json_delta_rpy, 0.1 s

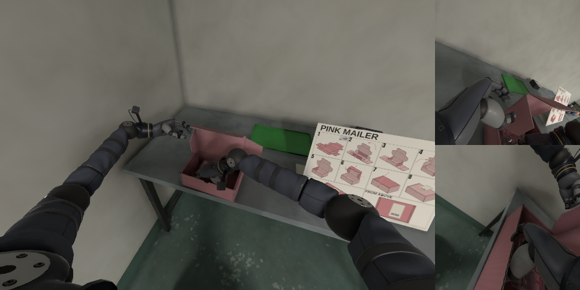R 520 186 16, 6 1 -100, 7 100 1, 79, tips 14 -2 124, 24 93 125, 6 92 125, -10 41 65, -21 40 59. L 628 323 182, -5 -96 -27, -100 5 0, 28, tips 15 -26 124, 24 -69 125, 6 -69 125, -10 -40 63, -21 -39 57. Base. Head 17 41. Camera 129 25 600, 72 23 -65, 30 -95 0

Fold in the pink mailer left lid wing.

{"right": {"grip": 0.79}, "left": {"grip": 0.28, "little": {"little_x": 0.0, "little_y": 0.6, "little_z": 1.2}}}
